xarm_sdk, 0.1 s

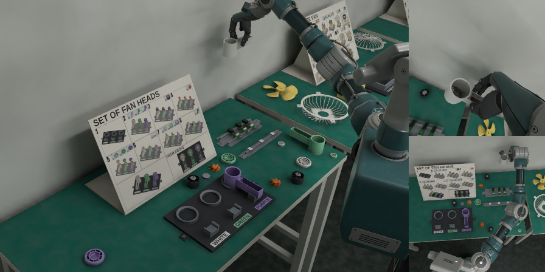R 589 -636 318, 1 1 -100, 90 -44 0, 19, tips 14 28 124, 23 61 126, 6 63 125, -11 43 56, -22 42 51. Base. Camera 164 956 1035, 26 -78 -57, -93 -36 7
arm.set_servo_cartesian([589.1, -635.6, 318.3, 179.7, -0.5, 63.7])
arm.set_gripper_position(167)
arm.move_thumb(14.2, 28.1, 124.3)
arm.move_index(23.4, 61.3, 125.7)
arm.move_middle(6.2, 62.6, 124.9)
arm.move_ring(-10.5, 43.3, 55.6)
arm.move_little(-22.1, 41.8, 50.7)
base.move(0.0, 0.0, 0.0)

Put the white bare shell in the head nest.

arm.set_servo_cartesian([588.5, -636.9, 317.9, 179.7, -0.5, 63.7])
arm.set_gripper_position(36)
arm.move_thumb(16.8, 46.2, 119.2)
arm.move_index(21.8, 50.5, 122.6)
arm.move_middle(5.5, 54.6, 122.0)
arm.move_ring(-10.3, 42.7, 55.6)
arm.move_little(-21.5, 41.4, 51.1)
base.move(1.7, 4.6, 0.0)
